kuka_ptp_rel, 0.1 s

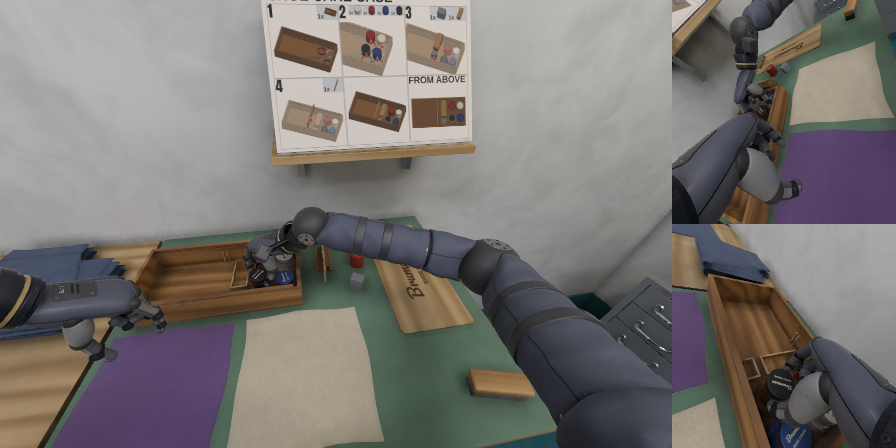R joints 74 21 -79 89 65 -49 30, 575 81 862, -4 25 -97, 73 67 14, 25, tips 15 18 124, 15 72 125, 7 45 62, -10 43 56, -22 41 51. L joints 67 82 -57 128 104 -64 -16, 400 246 944, 0 0 -100, -50 87 0, 31, tips 15 -15 124, 15 -78 125, 6 -44 74, -9 -41 66, -21 -39 59. Torso joints 596. Base. Head -11 37. Camera 136 -17 1322, 78 -16 -60, -20 -98 0

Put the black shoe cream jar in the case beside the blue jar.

R: PTP_REL {A1 -0.23, A2 0.25, A3 -0.04, A4 0.25, A5 -0.18, A6 0.14, A7 0.03}
R: GRIP(9.7)
L: GRIP(31.7)
